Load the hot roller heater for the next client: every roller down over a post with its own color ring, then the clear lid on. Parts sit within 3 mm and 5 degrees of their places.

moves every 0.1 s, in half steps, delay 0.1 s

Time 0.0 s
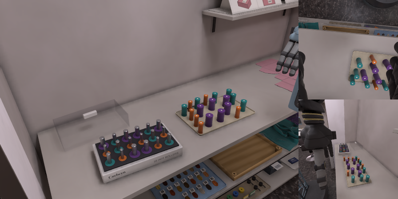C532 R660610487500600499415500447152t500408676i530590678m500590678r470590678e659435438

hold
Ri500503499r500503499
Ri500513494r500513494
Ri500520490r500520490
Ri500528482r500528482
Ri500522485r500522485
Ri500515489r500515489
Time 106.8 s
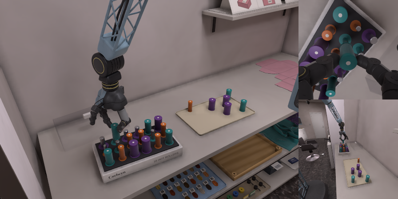C532 R460643432495600505416493554026t500474675i530595677m500522678r470595676e520480388

hold
hold
R501512502
R500524504499500503500
R500530504
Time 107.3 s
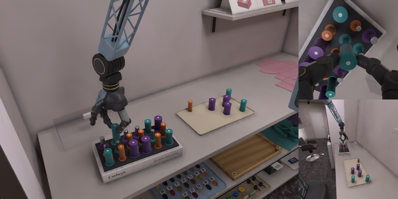C532 R460645432494600504416493554026t500474675i530595677m500522678r470595676e519482389

R501530502
R502534499
R500540500e487536497
R501544502e487538497
R500542500e491536504
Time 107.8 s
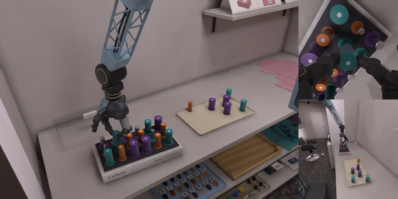C532 R460655433494600504416493554025t500474675i530595677m500522678r470595676e517490390

R500532500e495528507
R501522502e497518504
R501512502e497510499
Re498504501
hold
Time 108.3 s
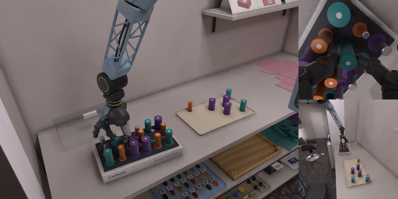C532 R460661432494600504416493554025t500474675i530595677m500522678r470595676e516495391

hold
R500502500t500508498m500487496
Rt500503499m500495499
Rt500499500m500501500
hold
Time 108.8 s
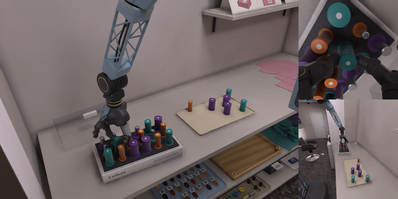C532 R460661432494600504416492554027t500472676i530595677m500523678r470595676e516495391

R501500502t500499500m500501500
R501494502t500499500m500501500
R500480500t500497500m500503500
R504466503t500494500i500510495m500506500r500510495
R524458517t500493500i500517491m500506500r500519490
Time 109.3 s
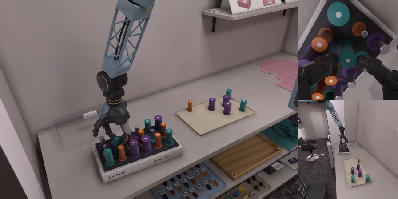C532 R460657433493600504416492554034t500469676i530596676m500527678r470596676e517491391

R548462534t500498500i500522487m500502500r500519489
R572472554500502500500t500497500i500516489m500503500r500515490
R585484563t500497500i500511491m500504500r500511491
R593492565499502498500t500498500i500508493r500511491
R591496566i500507494
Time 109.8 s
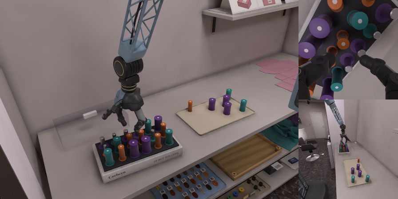C532 R478650446493600505417492555045t500464676i530620661m500533678r470619662e526480404

R591500566499502498500r500505496
R591500566r500503497
R592502568500502500500
R592504568500502500500
R593504565499502498500
